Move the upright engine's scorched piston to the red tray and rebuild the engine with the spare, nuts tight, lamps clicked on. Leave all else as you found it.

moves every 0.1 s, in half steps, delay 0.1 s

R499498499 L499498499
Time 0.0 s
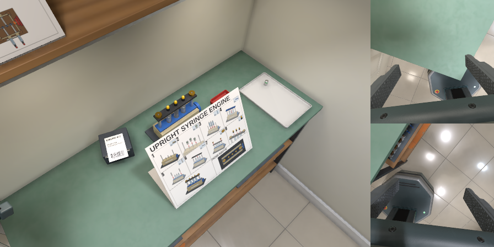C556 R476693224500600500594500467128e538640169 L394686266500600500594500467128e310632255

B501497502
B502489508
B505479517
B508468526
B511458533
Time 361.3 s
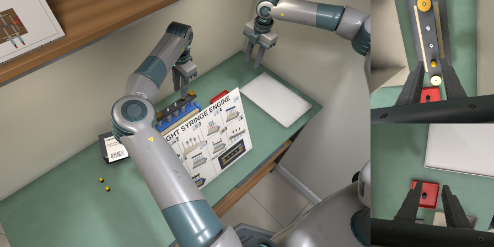C556 R570692457500600500565500424038e641619410 L492690414500600500435500576033e466623331

L409500413
L406500410
L405502408e423498413
L403504410
L405508408
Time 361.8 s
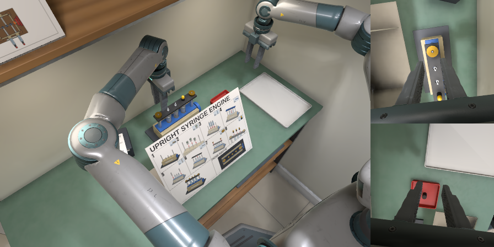C556 R570692457500600500565500424038e641619410 L470690394500600501435500576033e444622309

L406514410
L408526411
L408538414
L412546416
L413552417
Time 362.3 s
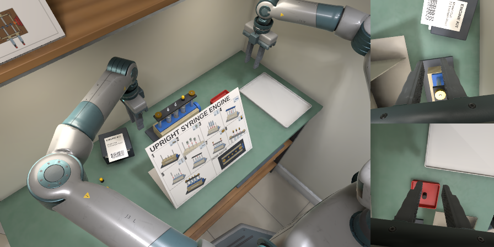C556 R569692457500600500565500424038e641619410 L450696375500600500435500576033e431626289

L413552417
L413552417e470528425
L413552417e474526427
L415552418
L416554420
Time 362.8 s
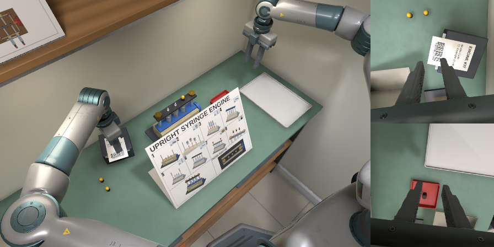C556 R569692457500600500565500424038e641619410 L430708357500600500435500576033e424633271

L422554425
L433558437
L452566452
L470580470
L487580484
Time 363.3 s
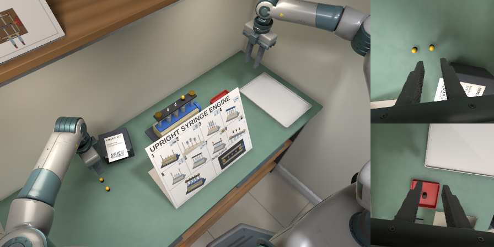C556 R569691457500600500565500424038e641619410 L416720344501600500435500576033e421639260

L496570493e500528511
L500546497e500514511
L501522499
hold
hold
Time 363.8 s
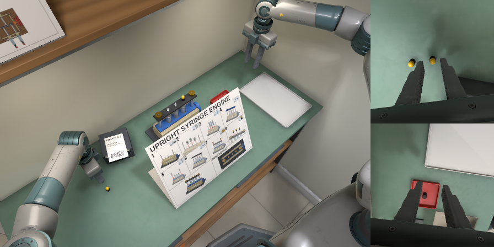C556 R569692457500600500565500424038e641619410 L414733342500600500435501576033e421644260

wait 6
L504496501
hold
hold
hold
hold
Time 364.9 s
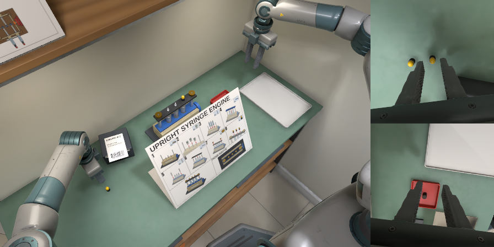C556 R569692457500600500565500424038e641619410 L414733343500600500435500576033e421643260

L501506499
L501516499
L501534499
L501544499
L501542499
L501532499501500501500
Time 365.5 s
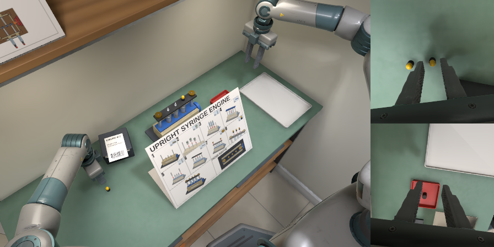C556 R569692457500600500565500424038e641619410 L414739343500600500435501576033e422647262

L503516500
hold
hold
L501498499500500500468
hold
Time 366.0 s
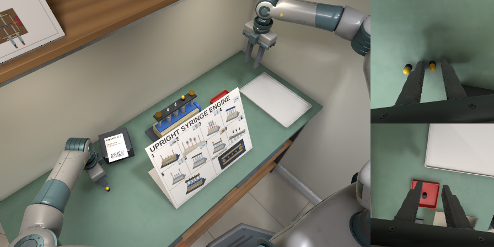C556 R569692457500600500565500424038e641619410 L414743343500600500435500576033e422648262

hold
hold
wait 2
L501480499
L501460499
L501428499
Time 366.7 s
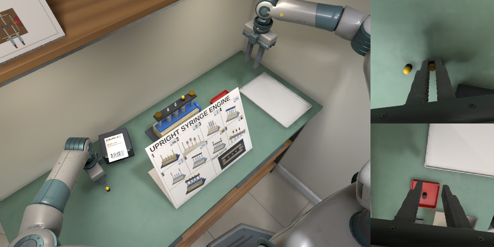C556 R569692457500600500565500424038e641619410 L414741343500600500435500576013e422648262

L504402499
L510390504
L517392511e503452511
L534408528
L551422545
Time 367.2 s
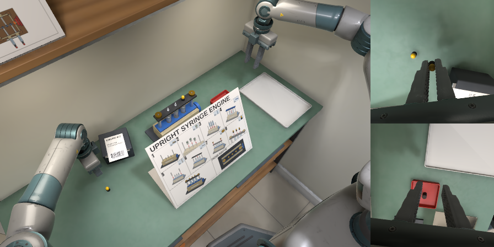C556 R569692457500600500565500424038e641619410 L416721344500600501435499576013e421640259

L570434561
L581440572
L588442576
L589442577
L589442577
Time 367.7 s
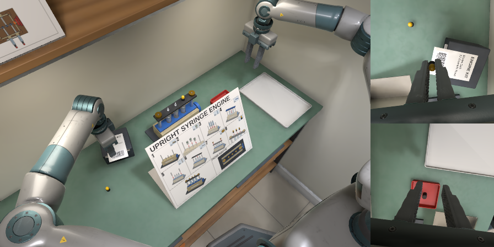C556 R569692457500600500565500424038e641620410 L433706360500600500435500576013e425631275

L589444577e537464593
L589444577e541466592
L588444579e547466595
L591452579
L592462583
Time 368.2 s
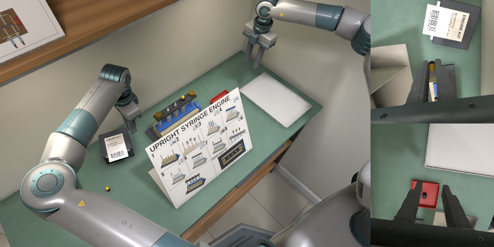C556 R569692457500600500565500424038e641619410 L453694378500600500435500576013e434624295

L595476583
L597488584
L597498584
L597504584
L595506583
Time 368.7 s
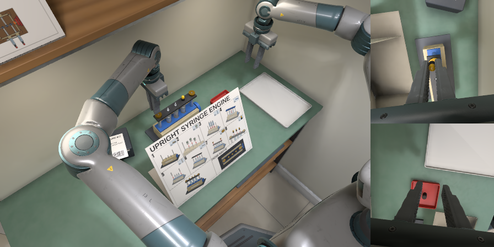C556 R569692457500600500565500424038e641619410 L471692395500600499435501576013e445622311

L589506577
L571504562
L550502544
L527500524
hold
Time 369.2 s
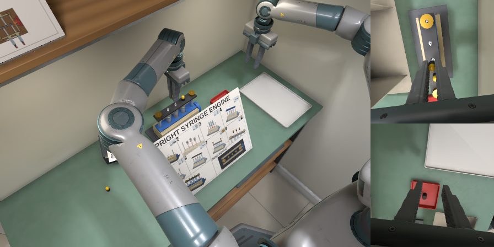C556 R570692457500600500565500424038e641619410 L488693410500600499435500576013e462624329

hold
hold
hold
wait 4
L497498494
hold
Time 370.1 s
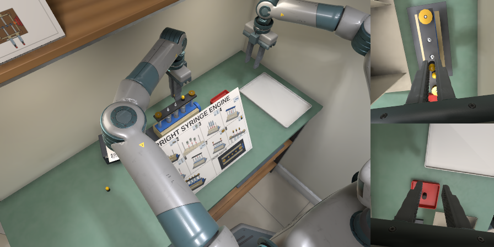C556 R570692457500600500565500424038e641619410 L488693411500600500435500576013e462624329

L497498494
hold
hold
hold
L499512496
L497524497
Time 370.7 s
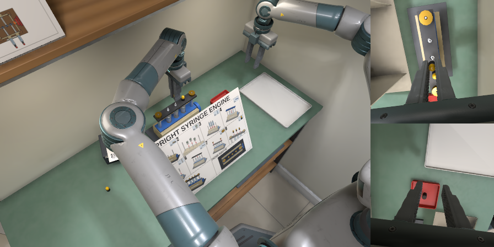C556 R570692457500600500565500424038e641619410 L488693410500600500435500576013e462625329

L497536497
L497534497
L500526497
L500518497
L500518497
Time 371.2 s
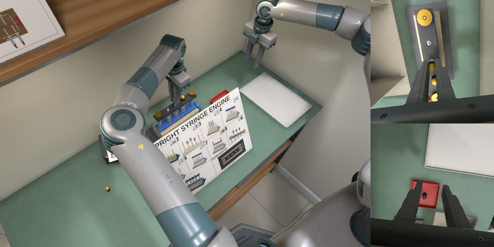C556 R570692457500600500565500424038e641619410 L488700410500600500435500576013e461628329

L499522496
L499518496
hold
hold
hold
